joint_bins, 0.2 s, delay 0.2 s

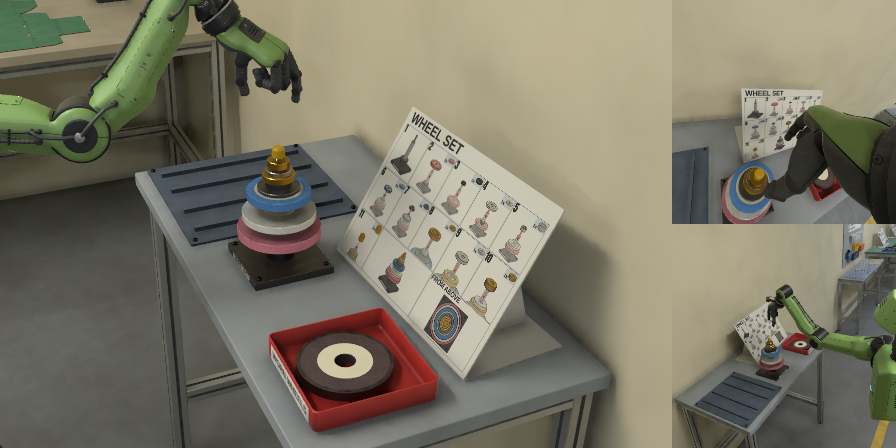R joints 72 34 71 -108 36, 621 -491 332, 18 10 -98, 49 -87 0, 49, tips 15 3 124, 15 90 125, 6 43 74, -10 40 66. Torso joints 628. Base. Camera -304 -1609 930, 60 62 -50, 73 -69 2

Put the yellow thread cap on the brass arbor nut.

done
